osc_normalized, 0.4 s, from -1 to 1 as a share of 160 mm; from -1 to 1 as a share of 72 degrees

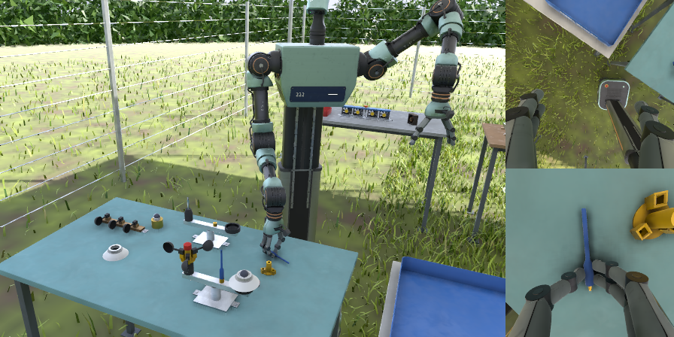R 420 -210 16, 0 0 -100, 57 -82 0, 9, tips 0 -14 145, 12 11 146, -12 12 146. L 411 363 451, 0 0 -100, 0 -100 0, 126, tips 0 75 145, 12 -74 147, -12 -74 147. Base. Camera 1755 -443 885, -93 10 -36, 10 99 2

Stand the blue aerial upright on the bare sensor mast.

[-0.001, -0.005, 0.093, 0.000, 0.000, 0.000, 1.00, 0.000, 0.012, -0.009, 0.000, -0.013, -0.009, 0.000, -0.009, -0.009, 0.000, 0.000, 0.000, 0.000, 0.000, 0.000, -1.00, 0.000, 0.000, 0.000, 0.000, 0.000, 0.000, 0.000, 0.000, 0.000, 0.000, 0.000, 0.000]
